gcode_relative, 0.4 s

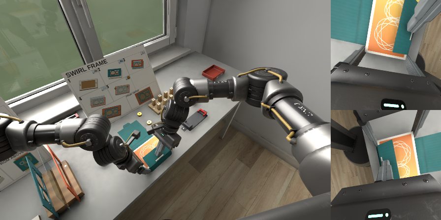R 430 -58 50, -22 38 -90, 86 50 0, 0. L 425 27 19, 19 -33 -93, -86 -51 0, 104. Base. Camera 126 -18 641, 66 -15 -74, -22 -97 0

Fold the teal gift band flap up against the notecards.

T1 G91 G1 X-17.7 Y-10.2 Z-6.2 A0.0 B0.1 C0.0 S0.0
T2 G91 G1 X-0.6 Y0.3 Z0.2 A-0.2 B0.0 C0.2 S92.0
